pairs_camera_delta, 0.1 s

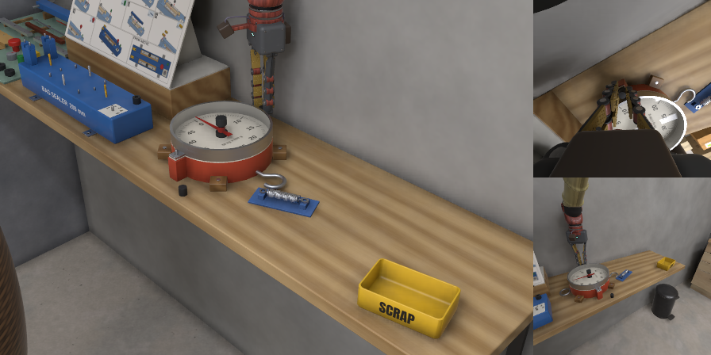R -2 -153 1412, 0 84 54, 33 51 -79, 14. Camera 723, 0 -84 -55

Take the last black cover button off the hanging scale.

position x=-1 y=-17 z=-12 rotation rx=-0.1 ry=-0.1 rz=+0.1 grip=-14
